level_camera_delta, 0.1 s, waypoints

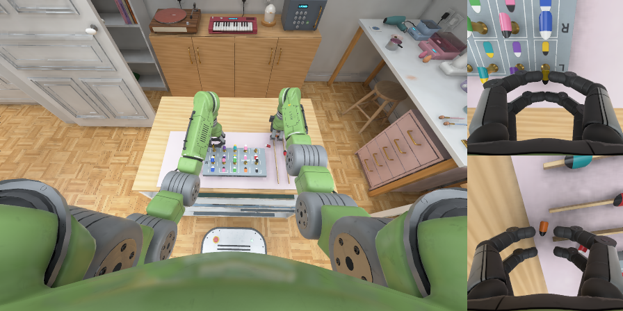R 221 730 531, -3 100 0, -15 0 -99, 25, tips 19 -21 130, 18 20 130, -18 21 131, -18 -20 131. L -96 682 441, 0 100 -5, -100 0 5, 6, tips 18 11 131, 18 -11 131, -18 -6 130, -18 6 130. Base. Camera 752, 0 88 48, 100 0 0

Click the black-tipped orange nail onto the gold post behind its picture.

R500519501500501500499t500502500i500499500m500499500r500502500 L499512501500500500494t500493496i500509495m500507496r500493496 B500500500
